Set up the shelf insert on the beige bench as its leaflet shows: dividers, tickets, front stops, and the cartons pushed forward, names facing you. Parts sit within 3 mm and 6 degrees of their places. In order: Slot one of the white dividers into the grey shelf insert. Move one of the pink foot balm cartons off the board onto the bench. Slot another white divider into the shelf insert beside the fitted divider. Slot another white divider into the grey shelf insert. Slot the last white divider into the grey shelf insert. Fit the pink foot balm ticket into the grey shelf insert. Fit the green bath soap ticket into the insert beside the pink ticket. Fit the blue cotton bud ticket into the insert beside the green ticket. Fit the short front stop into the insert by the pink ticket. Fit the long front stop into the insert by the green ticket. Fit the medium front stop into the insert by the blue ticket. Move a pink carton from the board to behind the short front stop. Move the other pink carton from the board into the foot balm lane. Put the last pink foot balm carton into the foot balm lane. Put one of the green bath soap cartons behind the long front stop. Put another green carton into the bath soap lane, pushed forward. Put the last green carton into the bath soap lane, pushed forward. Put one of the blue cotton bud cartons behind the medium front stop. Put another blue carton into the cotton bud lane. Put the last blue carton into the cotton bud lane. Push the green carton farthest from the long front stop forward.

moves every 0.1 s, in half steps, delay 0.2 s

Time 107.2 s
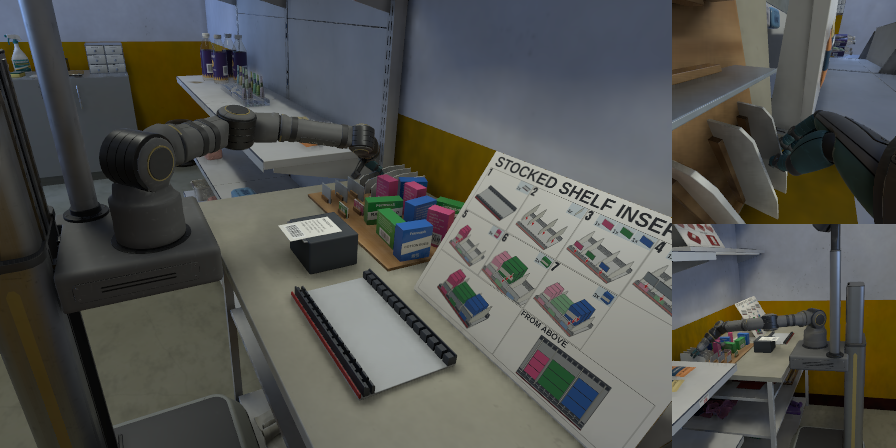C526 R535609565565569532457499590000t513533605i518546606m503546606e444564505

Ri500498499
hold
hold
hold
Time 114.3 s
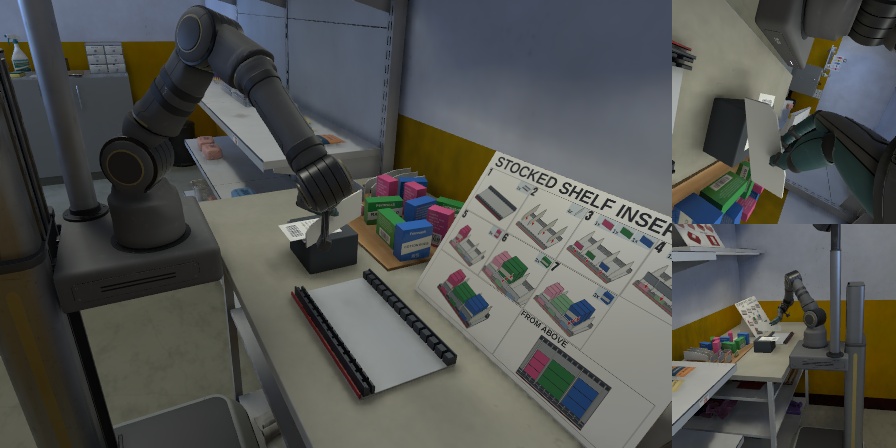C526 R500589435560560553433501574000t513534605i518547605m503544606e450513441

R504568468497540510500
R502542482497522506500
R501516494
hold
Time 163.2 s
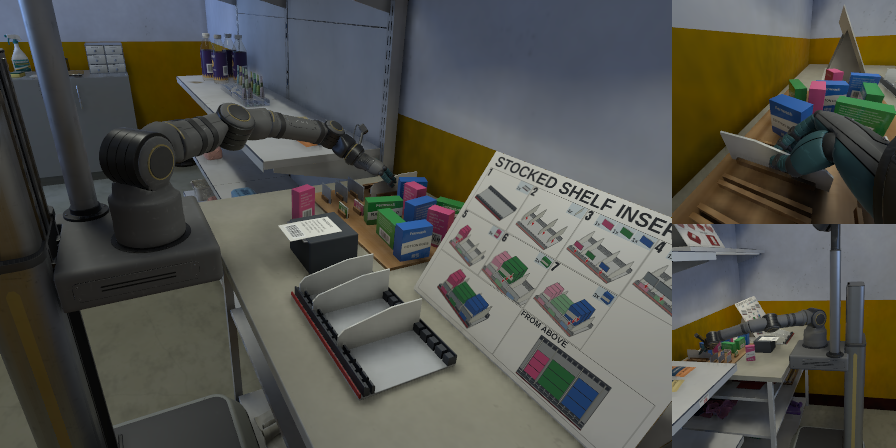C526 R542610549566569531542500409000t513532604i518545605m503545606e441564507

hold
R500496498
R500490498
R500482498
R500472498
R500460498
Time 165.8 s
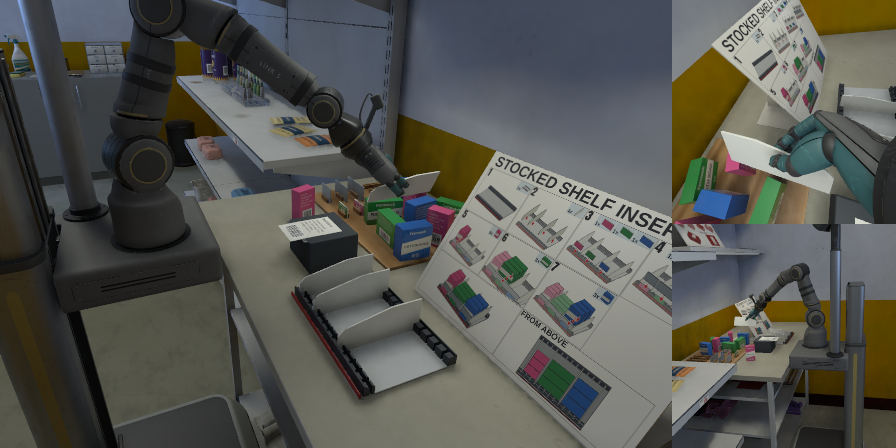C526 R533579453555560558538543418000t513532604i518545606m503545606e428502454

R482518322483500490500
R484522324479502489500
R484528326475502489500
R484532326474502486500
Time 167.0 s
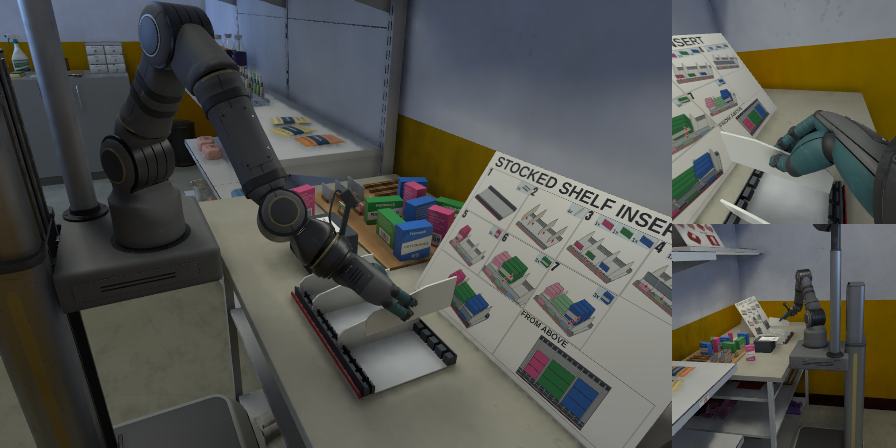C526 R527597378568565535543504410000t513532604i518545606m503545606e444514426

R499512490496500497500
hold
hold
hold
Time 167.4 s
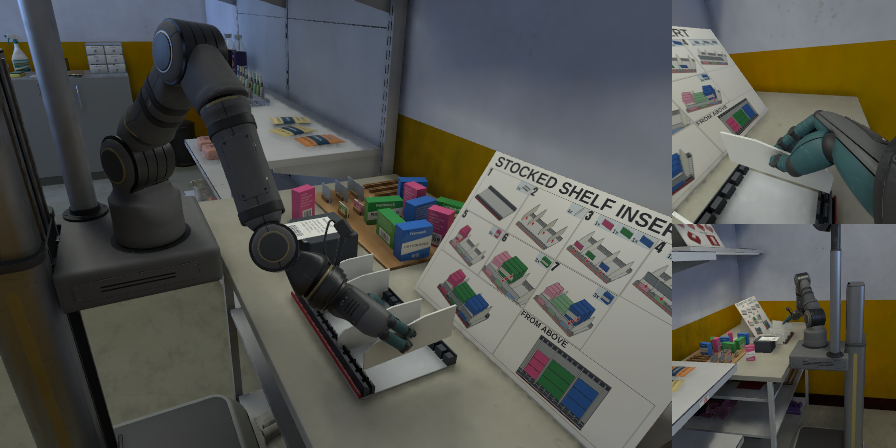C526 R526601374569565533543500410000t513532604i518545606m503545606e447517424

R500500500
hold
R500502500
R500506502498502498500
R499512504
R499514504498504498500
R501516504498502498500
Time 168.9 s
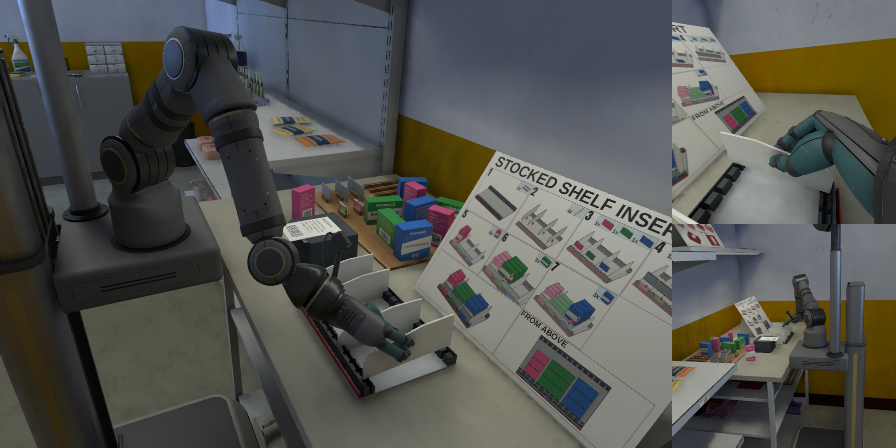C526 R526607374572564529540496409000t513532604i518545606m503545606e450520424

R498506500500500502500
R502506502497502506500
R504508503497502508500
R506510503497500510500
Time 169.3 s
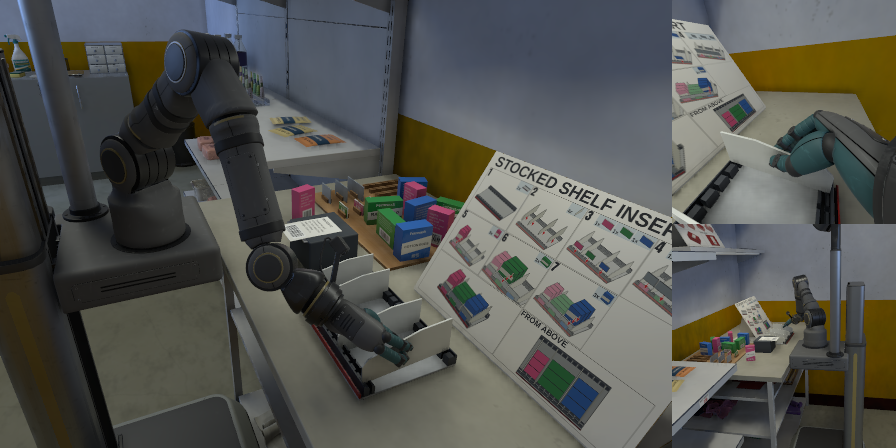C526 R525608374571564529541496409000t513532604i518545606m503545606e451520423

R504514503
R504514503
R502514502
hold
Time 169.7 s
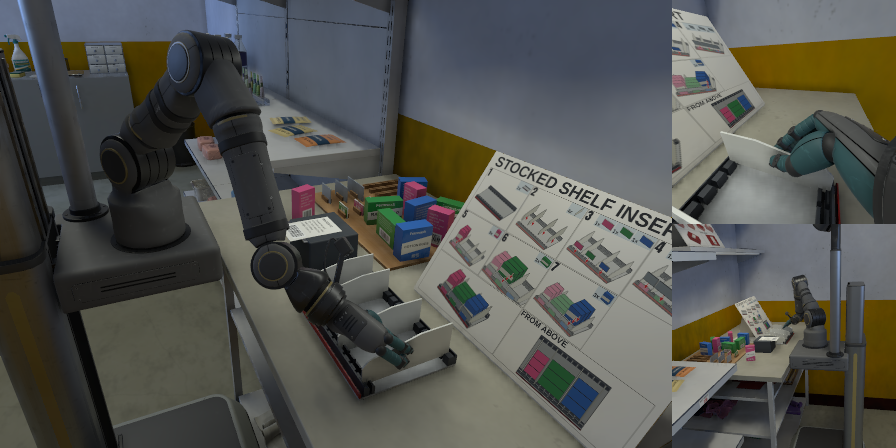C526 R526610374568567528541497409000t513532604i518545606m503545606e452521424

hold
hold
R500500500
hold
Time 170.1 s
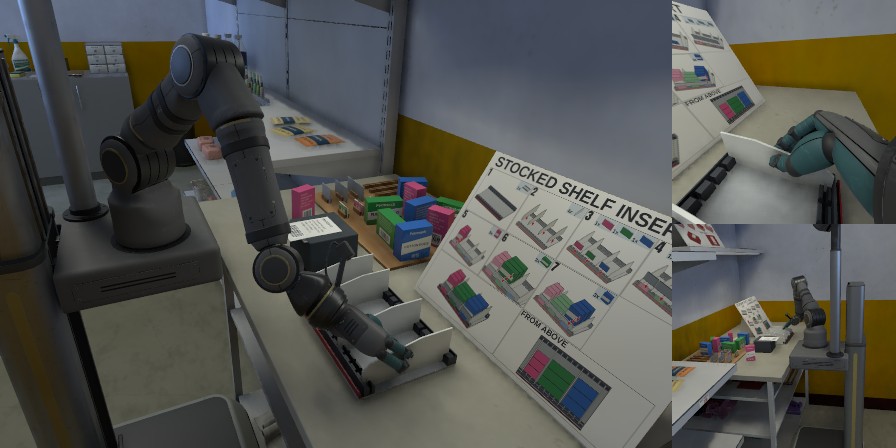C526 R526611374568567528541497409000t513532604i518545606m503545606e453522424

hold
R500502502
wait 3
Rt499502499i500499499
Rt500501500i500499500m500499500
Rt500499500i500501500m500501500
Rt500498500i500502500m500502500
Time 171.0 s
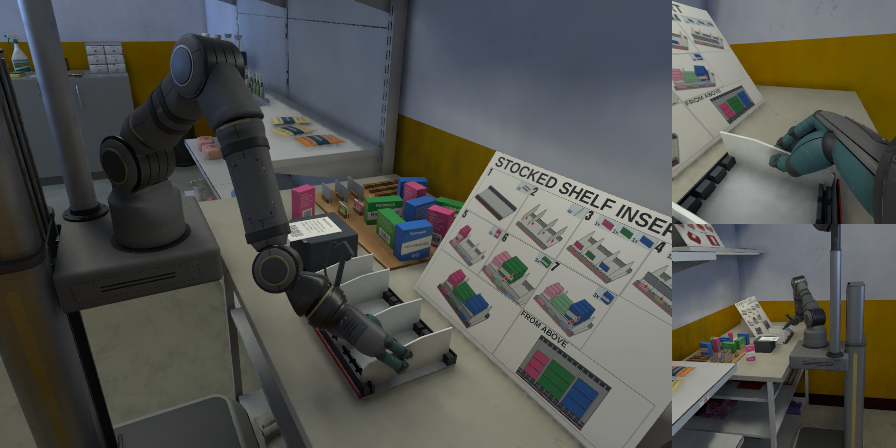C526 R526611374568567528541497409001t513532604i518546606m503545606e453522424

Rt500497500i500502500m500503500
Rt500497500i500503500m500503500
Rt500495500i500506500m500506500
hold
hold
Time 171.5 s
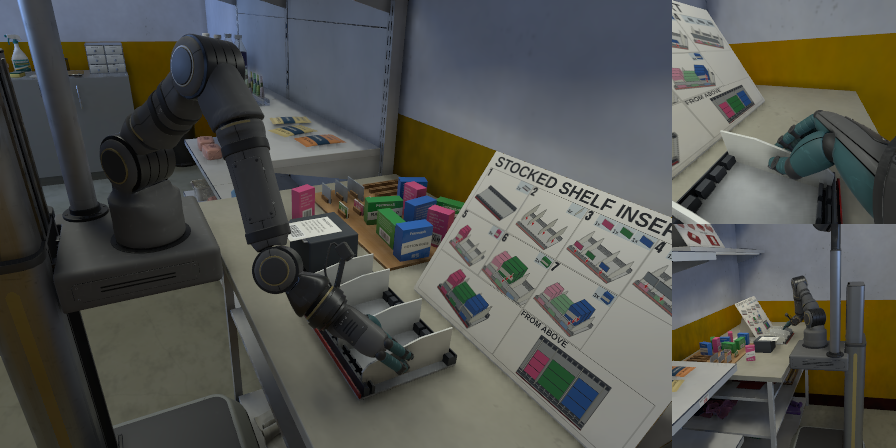C526 R526611374568567528541497409008t513529604i518549605m503549606e453522424

Rt500499500
R502492500
R502478500
R502464500
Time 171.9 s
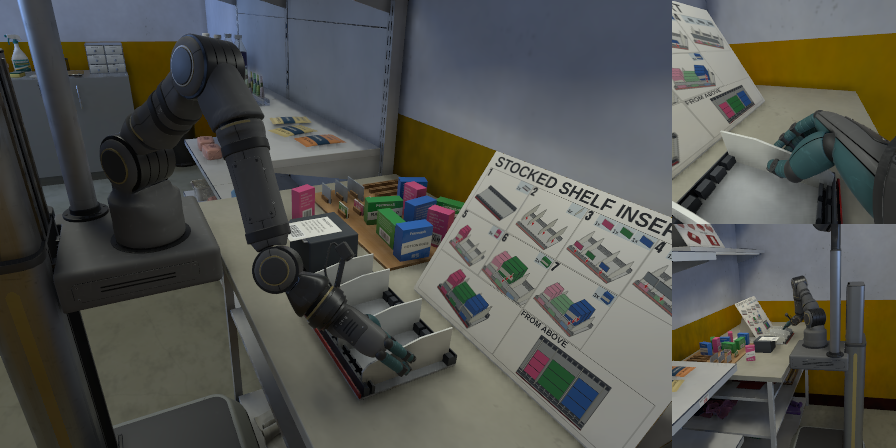C526 R526611374568567528541497409014t513526604i518553605m503553606e453522424

R500454502
R499444508498498502500
R500432526497492504500
R499424554495482507500
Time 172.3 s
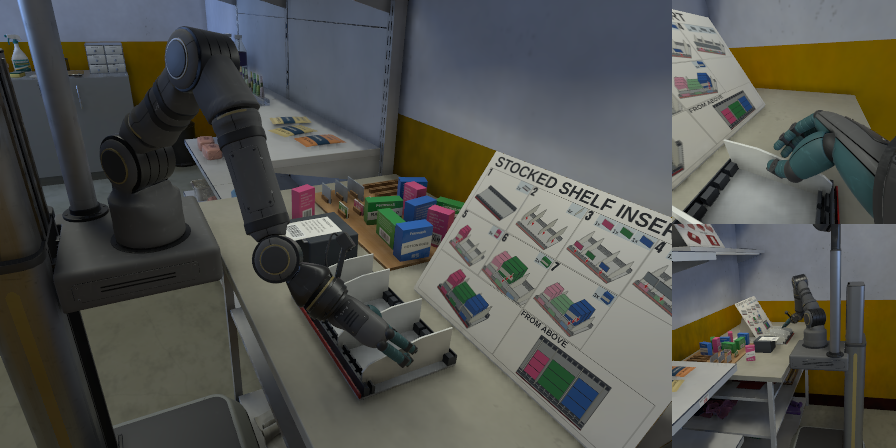C526 R526605374568568528541497409014t513526604i518553605m503553606e450518425

R499426595492468515500
R496434629489458519500
R495448653487450522500
R495460667485446524500
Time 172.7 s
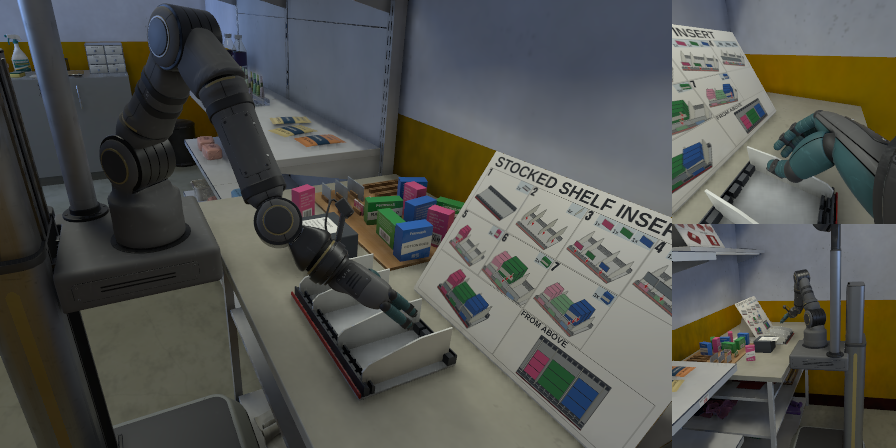C526 R525594386560572534552496415014t513526604i518553605m503553606e441510431

R494470673481444524500
R494476675479444521500
R494484677477442519500
R493488679477442519500
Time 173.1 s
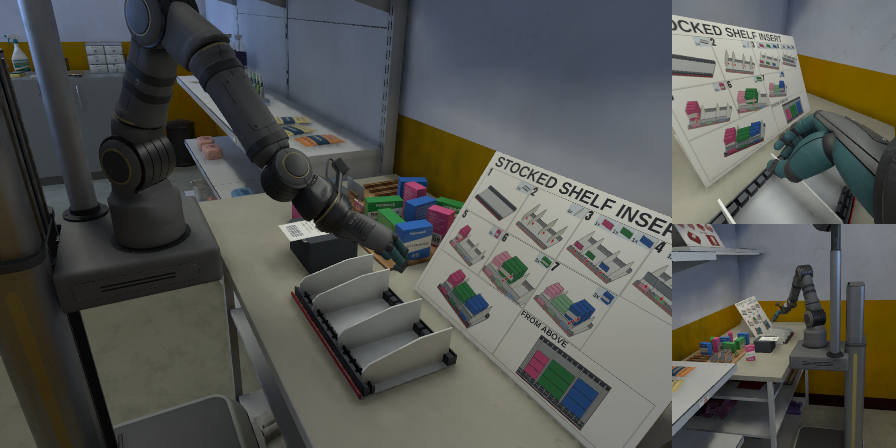C526 R524589412540582541574497433014t513526604i518553605m503553606e432504439

R493494679475442517500
R493498679476444515500
R493502679474444513500
R493506679472444510500
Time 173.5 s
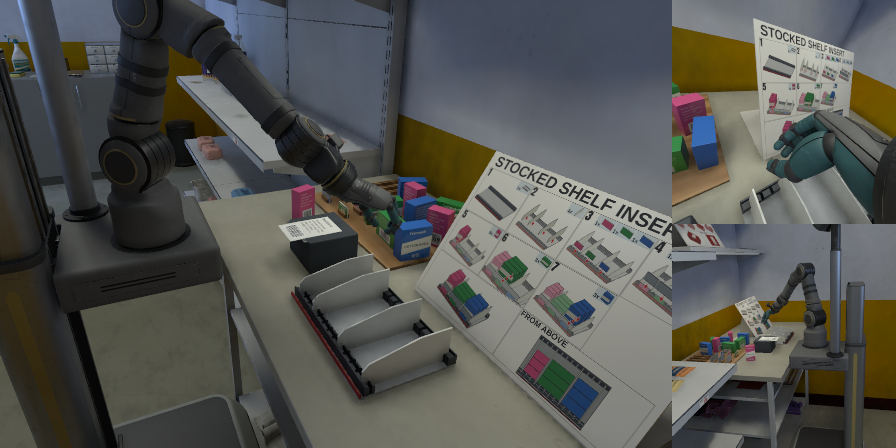C526 R522588439520590539591497459014t513526604i518553605m503553606e426502445

R493508679473444508500
R491512679471444506500
R491516679471444504500
R491520679471444502500
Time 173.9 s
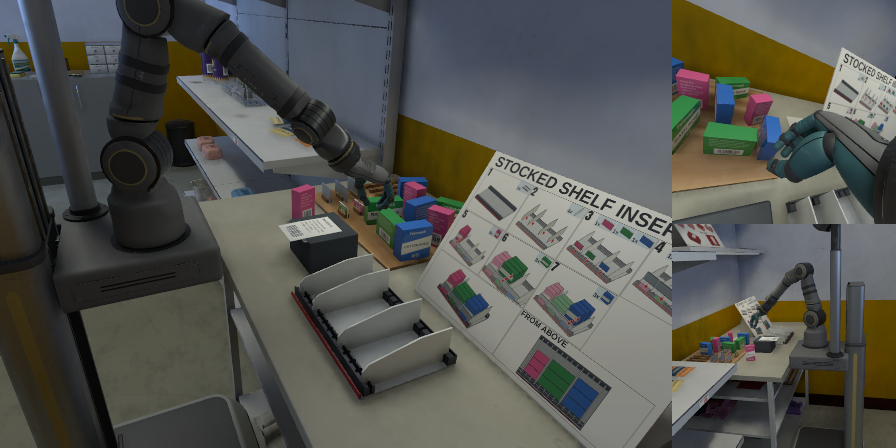C526 R521589466505596529599498488014t513526604i518553605m503553606e427502450

R492526677472444500500
R490534674472446498500
R489544670473448494500
R489556654477452493500
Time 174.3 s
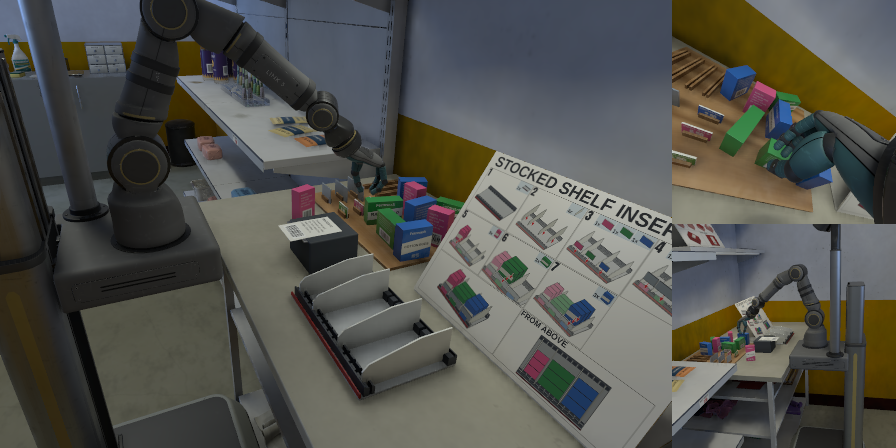C526 R519593493498599514598500518014t513526604i518553605m503553606e432504460

R491570626481460493500
R493570592487470494500
R495552552
R497528524
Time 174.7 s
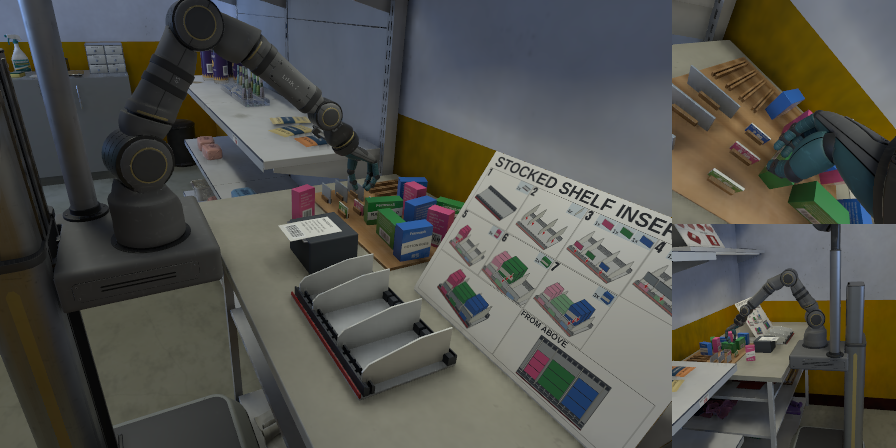C526 R517604515499600500591500541014t513526604i518553605m503553606e438510472

hold
hold
hold
hold
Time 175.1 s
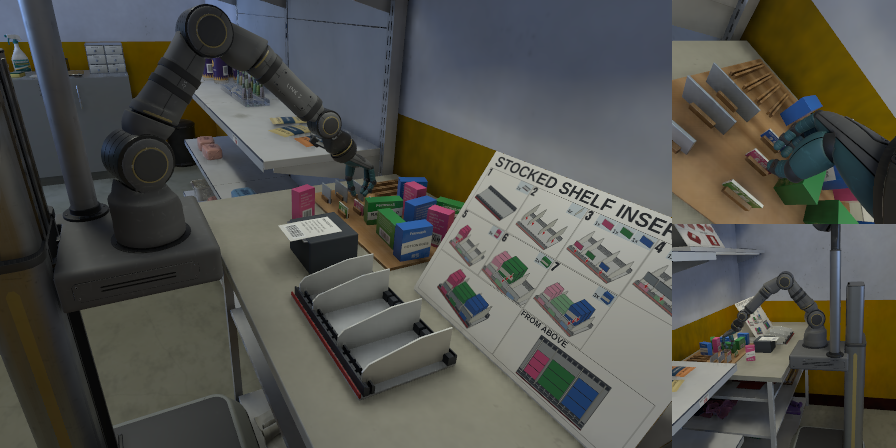C526 R517606517500600500590500543014t513526604i518553605m503553606e439512474

hold
hold
R502498498
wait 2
R504512499
R505528497
R505538497
R503540496t500503500i500497500m500496500
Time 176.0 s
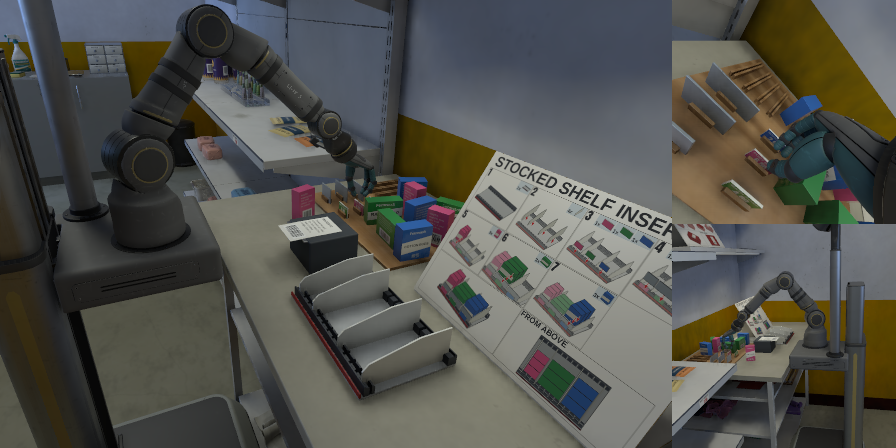C526 R517607517500600500590500543014t513526604i518553605m503553606e440513474

R500530498t500505500i500495500m500494500
R500522498i500494500
Rt500504500i500494500m500494499
Rt500504500i500494500m500494499
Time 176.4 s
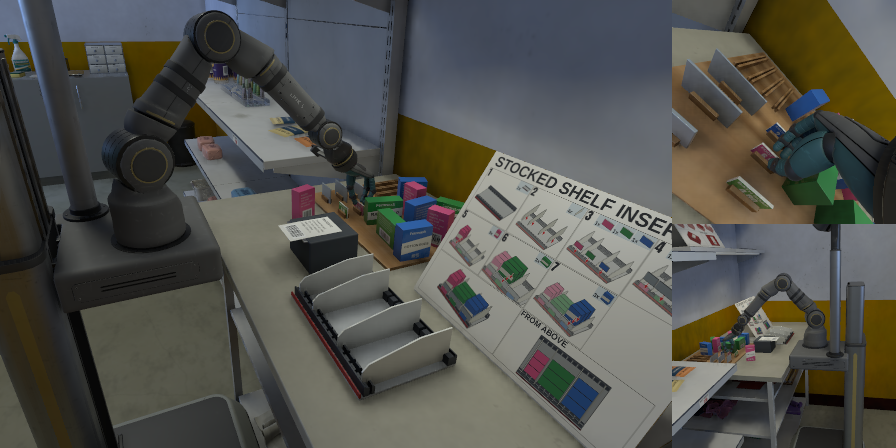C526 R518613517500600500590500543006t513530604i518549606m503548606e442515475

Rt500504500i500494500
Rt500501500i500497500m500499500
Rt500504498i499496498m501499499
Rt500505498i499497498
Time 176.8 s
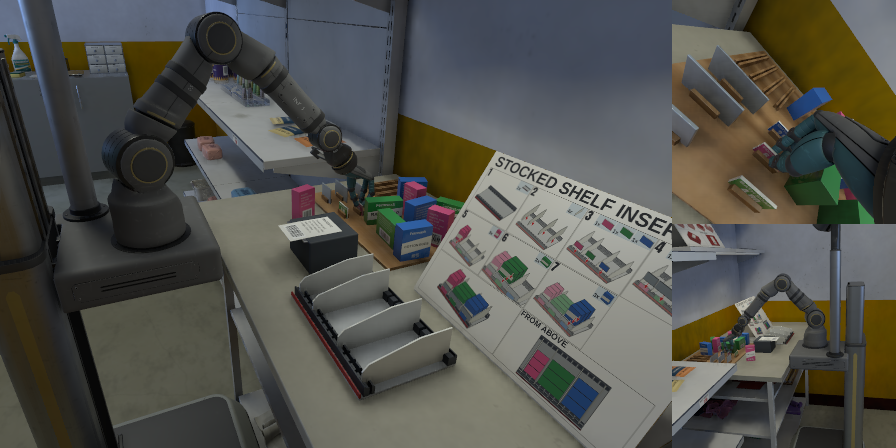C526 R518613517500600500590500543000t513531605i518544606m503545606e443515476

hold
hold
R500496500t501504499
R500490500
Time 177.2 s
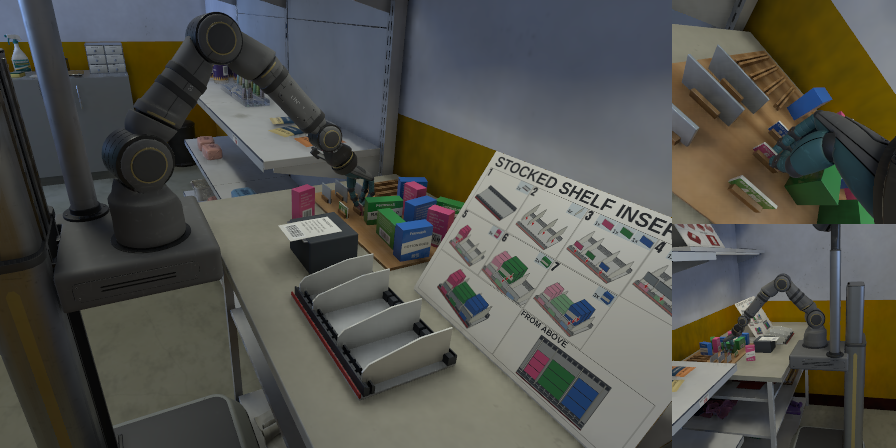C526 R518614517500600500590500543000t513532604i518545605m504545605e443515476

R500484500
R500474498
R501464496
R492446485501500504500
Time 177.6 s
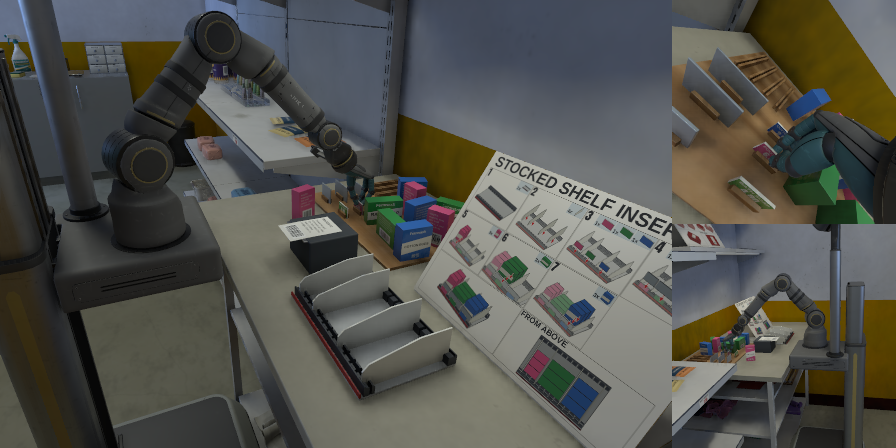C526 R518612517500600500590500543000t513532604i518544605m504545605e442514475

R480428467503500508500
R460416436504500513500
R442416405506500517500
R430426379507500521500
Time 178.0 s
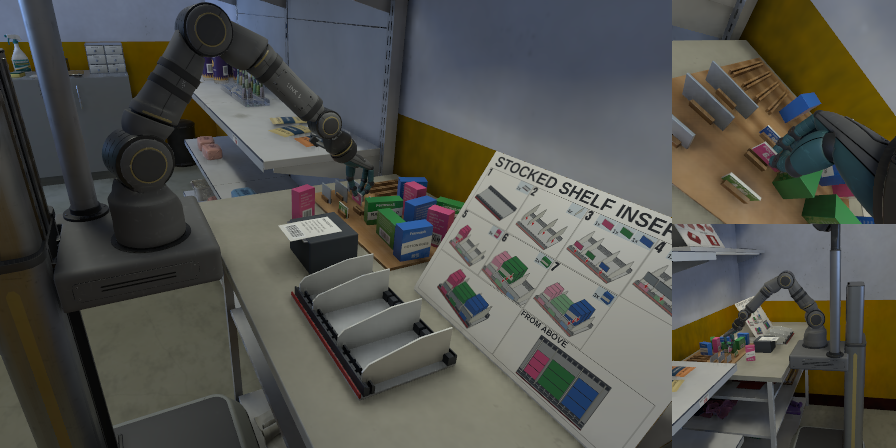C526 R515602513497600501590502543000t513532604i518544605m504545605e438509469

R424438362507500523500
R424452352507500523500
R426462346507500521500
R431470341506500517500
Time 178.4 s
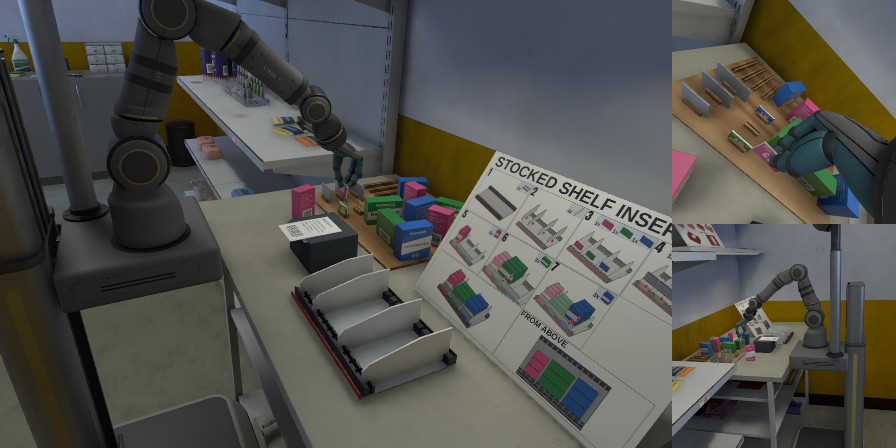C526 R504592493487599505590510542000t513532604i518544605m504545605e426502454

R438478336
R444486333
R451494330500498500500
R459502329497500494500
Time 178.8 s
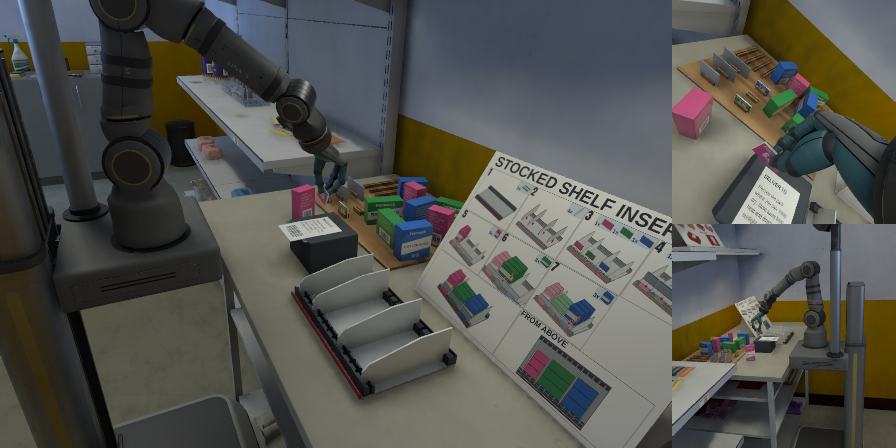C526 R494588469481598508589514543000t513532604i518544605m504545605e413499448

R467512328493500489500
R476524327492500485500
R483538330491500481500
R488556337491500479500
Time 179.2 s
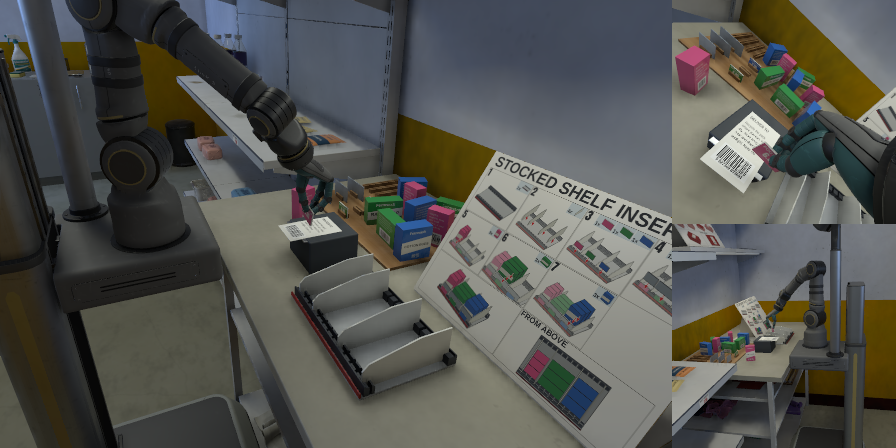C526 R488589443486599506590511543000t513532604i518544605m504545605e409499446

R492572352491500479500
R496590384490500483500
R499596417492500487500
R498574453
